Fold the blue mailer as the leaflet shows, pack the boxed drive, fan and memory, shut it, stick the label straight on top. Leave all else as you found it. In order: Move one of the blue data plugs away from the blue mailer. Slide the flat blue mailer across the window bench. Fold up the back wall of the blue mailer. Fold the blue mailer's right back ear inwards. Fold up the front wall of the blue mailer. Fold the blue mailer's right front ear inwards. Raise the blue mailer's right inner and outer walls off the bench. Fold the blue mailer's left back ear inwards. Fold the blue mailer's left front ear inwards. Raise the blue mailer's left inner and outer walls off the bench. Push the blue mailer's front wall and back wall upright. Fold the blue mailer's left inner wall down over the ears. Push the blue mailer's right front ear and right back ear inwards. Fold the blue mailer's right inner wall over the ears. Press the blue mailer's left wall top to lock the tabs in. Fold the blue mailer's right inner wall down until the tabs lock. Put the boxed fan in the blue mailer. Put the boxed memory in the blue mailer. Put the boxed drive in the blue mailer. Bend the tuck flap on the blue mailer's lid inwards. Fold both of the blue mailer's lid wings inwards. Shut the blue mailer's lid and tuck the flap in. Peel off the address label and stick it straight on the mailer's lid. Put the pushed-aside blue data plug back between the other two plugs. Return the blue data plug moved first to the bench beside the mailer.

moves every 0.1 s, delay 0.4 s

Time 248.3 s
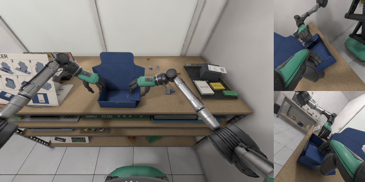C547 R500609348460592502408460504051t515514624i521579625m504579625r487579622l472581609e577587275 L442606349502600501400502501029t515476624i521432625m504431625r488430622l472428610e400569273 E500542

Rt500502501
Li500491501
R499501502499500500500
R499501502t500502500 Lm500498500
Rm500500501
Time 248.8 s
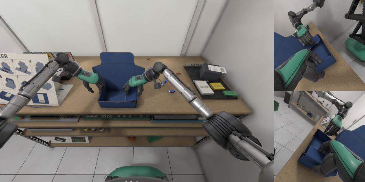C547 R496611348484599501401484501051t515513624i521579625m504579625r487579622l472581609e573581283 L442606349502600501400502501030t515476624i521432625m504430626r488430622l472428610e400569273 E500542

Rt500502499
Li500491502m500499501
R499501502
R499501503
hold
